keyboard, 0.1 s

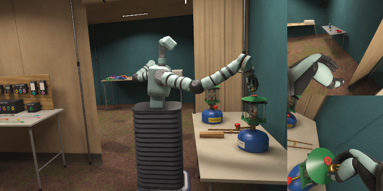R 631 253 1306, 0 100 1, 87 -1 50, 18, tips 13 24 104, 19 55 105, 4 56 105. L 215 251 2424, 60 74 -30, -24 -19 -95, 30, tips 13 -18 104, 18 -61 105, 3 -60 105. Base. Camera 638, -1 18 98, 100 7 0

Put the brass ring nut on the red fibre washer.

R> d9 f2 w9 e1 x15
